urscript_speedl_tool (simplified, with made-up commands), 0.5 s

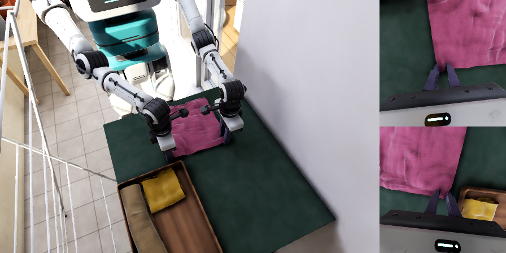R -105 770 417, 2 100 0, 37 0 -93, 23. L 112 770 485, 0 100 0, -36 0 93, 24. Base. Camera 784, -3 82 57, 100 3 0

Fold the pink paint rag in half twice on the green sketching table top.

right: speedl(in_tool([0.001, -0.011, 0.000, 0.01, 0.00, -0.01]), a=5)
right: rq_move(225)
left: speedl(in_tool([0.000, 0.014, 0.000, 0.01, 0.00, 0.00]), a=5)
left: rq_move(224)
set_base([0.000, 0.000, 0.000])
